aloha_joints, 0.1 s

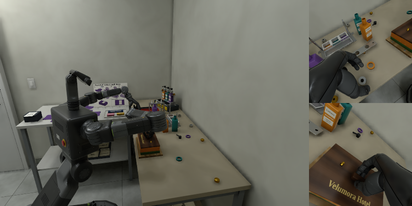R joints 108 44 -107 128 60 -97 119, 431 -194 86, 2 -1 -100, 82 -57 2, 10, tips 15 35 124, 23 60 125, 6 60 125, -10 43 56, -22 41 51. L joints 94 34 -82 64 114 -71 -14, 588 143 143, -29 -18 -94, -68 73 7, 50, tips 15 -14 125, 24 -79 125, 6 -79 125, -10 -40 66, -21 -39 60. Torso joints 267. Base. Camera -337 -991 719, 69 65 -32, 69 -73 0
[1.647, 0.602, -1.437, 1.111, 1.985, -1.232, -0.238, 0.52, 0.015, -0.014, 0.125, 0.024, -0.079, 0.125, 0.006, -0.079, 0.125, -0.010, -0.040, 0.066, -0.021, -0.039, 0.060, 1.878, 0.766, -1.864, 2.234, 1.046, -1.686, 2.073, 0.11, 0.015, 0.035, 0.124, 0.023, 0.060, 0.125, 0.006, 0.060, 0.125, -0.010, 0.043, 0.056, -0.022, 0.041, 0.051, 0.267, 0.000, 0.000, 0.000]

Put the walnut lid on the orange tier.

[1.647, 0.602, -1.437, 1.111, 1.985, -1.232, -0.238, 0.52, 0.015, -0.014, 0.125, 0.024, -0.079, 0.125, 0.006, -0.079, 0.125, -0.010, -0.040, 0.065, -0.021, -0.039, 0.060, 1.878, 0.766, -1.864, 2.234, 1.047, -1.686, 2.073, 0.11, 0.015, 0.034, 0.124, 0.023, 0.061, 0.125, 0.006, 0.061, 0.125, -0.011, 0.043, 0.055, -0.021, 0.041, 0.052, 0.267, 0.000, 0.000, 0.000]
